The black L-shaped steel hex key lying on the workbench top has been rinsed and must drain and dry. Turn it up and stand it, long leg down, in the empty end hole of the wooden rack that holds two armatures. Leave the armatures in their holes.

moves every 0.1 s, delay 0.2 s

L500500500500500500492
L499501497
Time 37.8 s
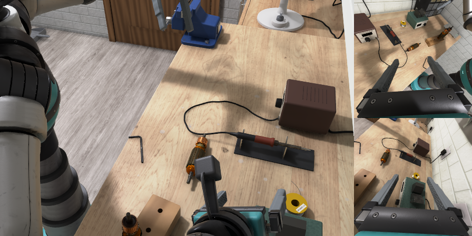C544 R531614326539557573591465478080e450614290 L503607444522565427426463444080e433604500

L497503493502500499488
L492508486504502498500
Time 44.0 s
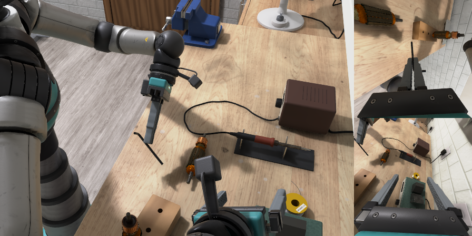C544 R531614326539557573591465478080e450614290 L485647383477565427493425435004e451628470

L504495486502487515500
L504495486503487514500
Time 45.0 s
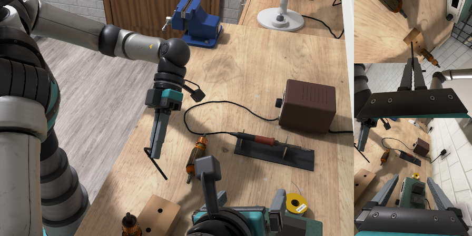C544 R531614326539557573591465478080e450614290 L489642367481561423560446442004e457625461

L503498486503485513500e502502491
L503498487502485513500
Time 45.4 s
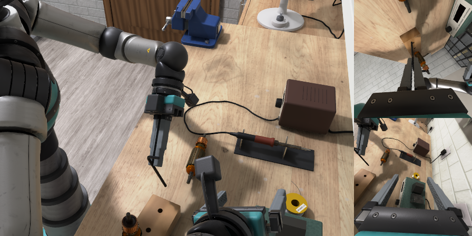C544 R531614326539557573591465478080e450614290 L491641361486561422581462455004e458626457

L502499487502485512500
L502500488502485512500
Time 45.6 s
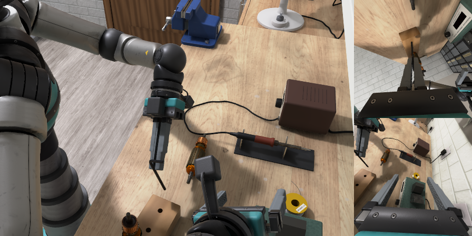C544 R531614326539557573591465478080e450614290 L491640358489561421589470464004e458626456

L502500489502485513500
L502500489502485513500
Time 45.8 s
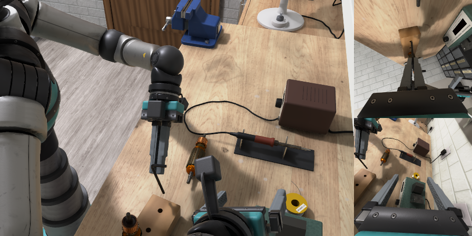C544 R531614326539557573591465478080e450614290 L492641355492561421594479474004e459626454

L502500489501486511500
L502501490501487510500
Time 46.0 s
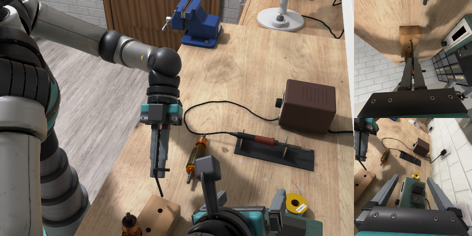C544 R531614326539557573591465478080e450614290 L492640353495562421598489485004e459626453

L503503490501491507500
L503503490500495504500
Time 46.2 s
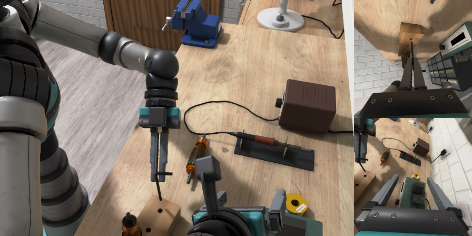C544 R531614326539557573591465478080e450614290 L493641351498562421600496494004e459626452

L502502494
L500501498
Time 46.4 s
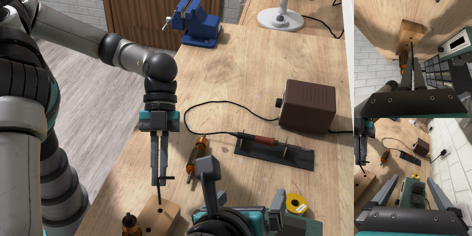C544 R531614326539557573591465478080e450614290 L493641349499562422600500498004e459626450

hold
hold
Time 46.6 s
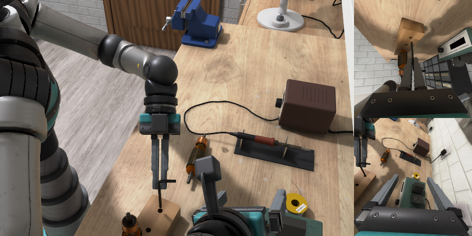C544 R531614326539557573591465478080e450614290 L493642348499562421600500499004e459626449

L500503501
L499506502
L499508501
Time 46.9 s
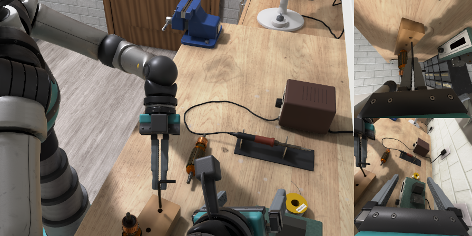C544 R531614326539557573591465478080e450614290 L493642348499562421600500498004e459627449

L499509500
L500511500
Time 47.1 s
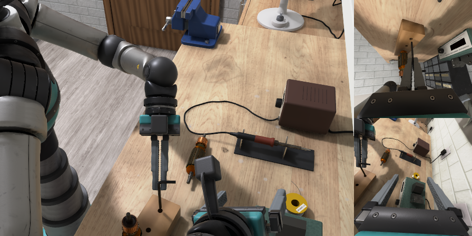C544 R531614326539557573591465478080e450614290 L493643349499562421600500498004e459627450

L500513501
L500515501
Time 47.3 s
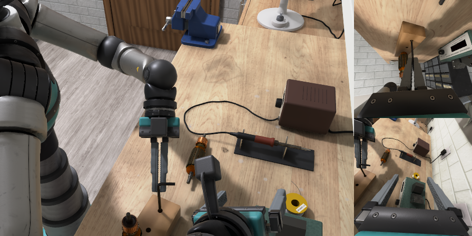C544 R531614326539557573591465478080e450614290 L493645348499562421600500498004e458628450

L500515500
L500512500
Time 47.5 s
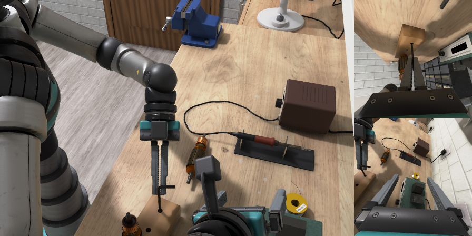C544 R531614326539557573591465478080e450614290 L493648349499562421600500498004e457630450

L501508500
hold
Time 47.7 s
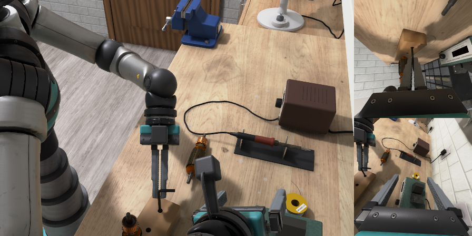C544 R531614326539557573591465478080e450614290 L493651348499562421600500498004e456631450

L500501500
hold
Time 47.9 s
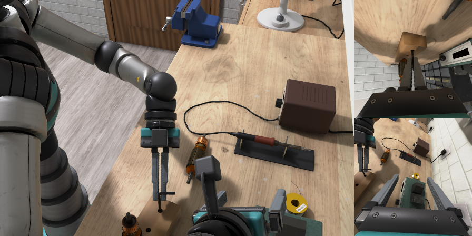C544 R531614326539557573591465478080e450614290 L493653348499562421600500498004e456631450

hold
L500501500500500500528
hold
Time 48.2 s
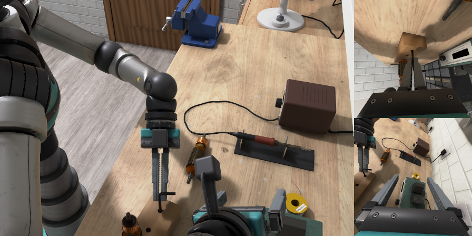C544 R531614326539557573591465478080e450614290 L493653349499562421600500498004e456631450

hold
hold
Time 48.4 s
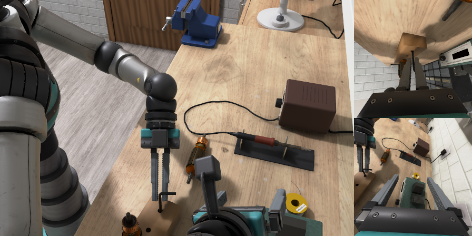C544 R531614326539557573591465478080e450614290 L493653349499562421600500498018e456632450

hold
hold
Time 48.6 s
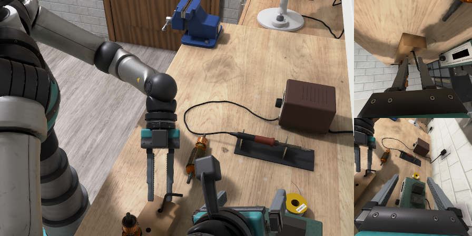C544 R531614326539557573591465478080e450614290 L493653349499562421600500498032e456632450

L500498502500500500512
L500494506
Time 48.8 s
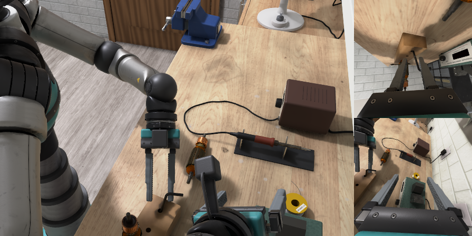C544 R531614326539557573591465478080e450614290 L493653349499562421600500499032e456631450

L500488514500500500518
L500480521
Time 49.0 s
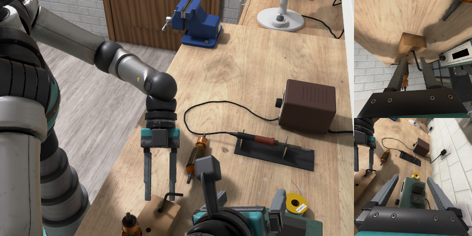C544 R531614326539557573591465478080e450614290 L493652350499562421600500499044e456631451

L500474525500500500515
L500470525
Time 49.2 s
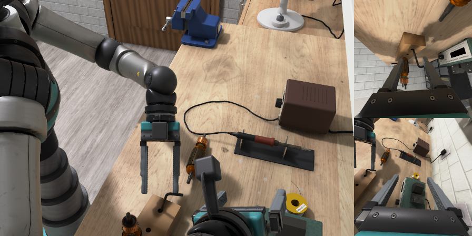C544 R531614326539557573591465478080e450614290 L493648354499562421600500499056e456630454

L500474520500500500515
L500482513
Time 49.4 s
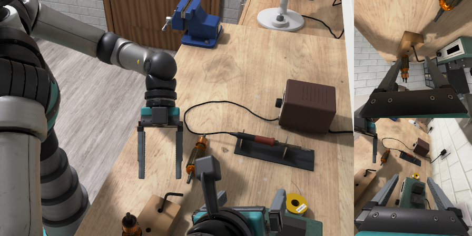C544 R531614326539557573591465478080e450614290 L493642359499562421600499499068e456627459

L500490507
hold
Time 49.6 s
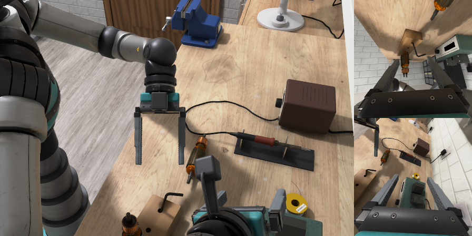C544 R531614326539557573591465478080e450614290 L493637363500562421600499499080e457625461

hold
L500500500
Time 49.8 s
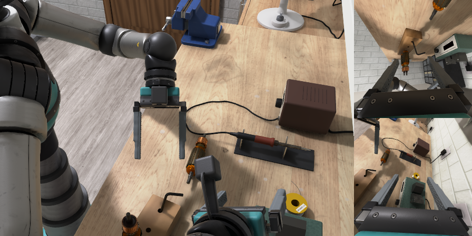C544 R531614326539557573591465478080e450614290 L493636363499562421600499499080e457625462

hold
hold
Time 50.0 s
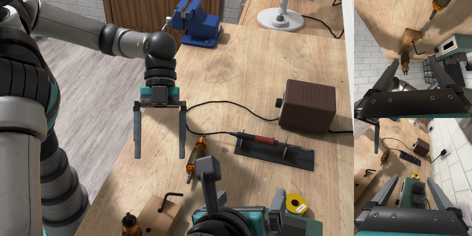C544 R531614326539557573591465478080e450614290 L493636363499562421600499499080e457625462

hold
hold
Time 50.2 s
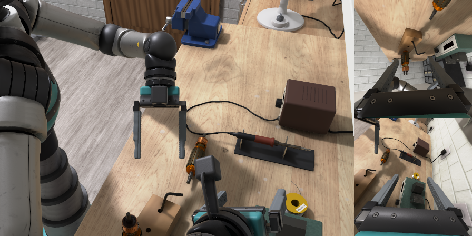C544 R531614326539557573591465478080e450614290 L493636363499562421600499499080e457625462

hold
hold
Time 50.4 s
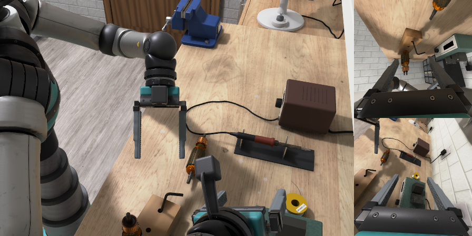C544 R531614326539557573591465478080e450614290 L493636363499562421600499499080e457625462

hold
hold
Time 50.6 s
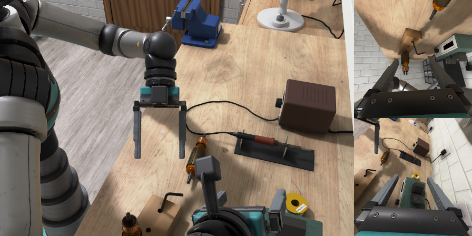C544 R531614326539557573591465478080e450614290 L493636363499562421600499499080e457625462

done
